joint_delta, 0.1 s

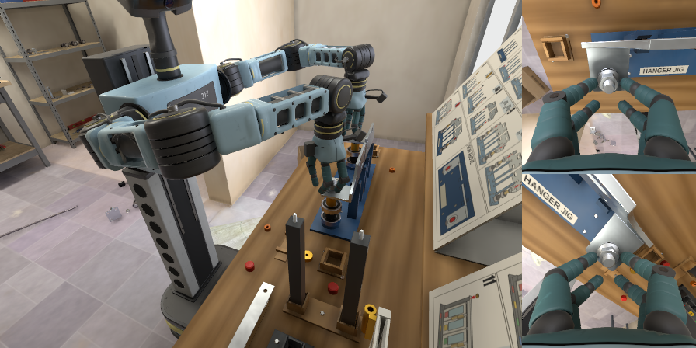R joints 104 17 -98 84 -76 88 -66, 484 -20 144, 0 0 -100, 68 -74 0, 30, tips 18 -23 131, 19 23 131, -19 16 129, -19 -17 129. L joints 102 60 -94 100 -84 95 -55, 483 293 146, 0 1 -100, -7 -100 -1, 29, tips 19 23 131, 19 -23 131, -19 -21 131, -19 21 131. Torso joints 619. Base. Camera 616 -557 543, -42 73 -55, 89 44 -10

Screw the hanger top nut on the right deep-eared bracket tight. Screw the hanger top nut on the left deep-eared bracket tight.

R483502516477484514084499t500501500i500500500m500506502r500494502 L501484497496504493907500t500500500i500500500m500499501r500501501 T501 B500500500
